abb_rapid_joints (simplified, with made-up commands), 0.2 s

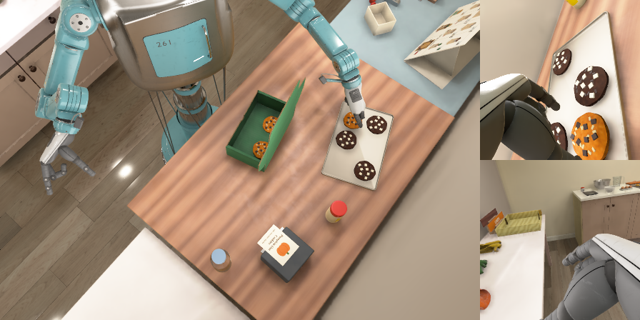R joints 22 40 0 137 3 -112 105, 451 -406 1256, 74 7 -67, 9 -100 0, 72, tips 15 -12 123, 15 105 124, 6 44 75. L joints -2 42 10 91 34 -53 -12, 431 526 959, 3 26 -97, -100 5 -2, 56, tips 16 2 125, 15 -95 126, 6 -43 74. Torso joints 475. Base. Camera 927 -79 2250, -35 11 -93, 35 93 -2
T_ROB_R: MoveAbsJ [22.5,39.7,0.0,136.9,2.8,-112.4,105.2], v10, fine, tool0;
T_ROB_R: g_MoveTo 71.9;
T_ROB_R: Set_thumb [15.2,-12.3,123.0];
T_ROB_R: Set_index [15.3,105.4,123.7];
T_ROB_R: Set_middle [6.0,43.7,74.7];
T_ROB_L: MoveAbsJ [-1.9,41.8,9.7,91.1,34.4,-53.4,-11.9], v10, fine, tool0;
T_ROB_L: g_MoveTo 55.8;
T_ROB_L: Set_thumb [15.9,1.6,124.9];
T_ROB_L: Set_index [15.2,-95.1,125.5];
T_ROB_L: Set_middle [6.4,-43.3,74.0];
Set_torso [475.1];
Set_base [0.0,0.0,0.0];

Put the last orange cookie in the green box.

T_ROB_R: g_MoveTo 71.7;
T_ROB_R: Set_thumb [15.0,-12.0,123.1];
T_ROB_R: Set_index [15.1,105.7,124.2];
T_ROB_R: Set_middle [6.0,43.1,74.1];
T_ROB_L: MoveAbsJ [-0.4,40.5,7.9,86.5,34.1,-49.9,-13.7], v150, fine, tool0;
T_ROB_L: g_MoveTo 55.3;
T_ROB_L: Set_thumb [16.2,1.3,124.8];
T_ROB_L: Set_index [15.3,-94.4,125.6];
T_ROB_L: Set_middle [6.4,-43.7,73.8];
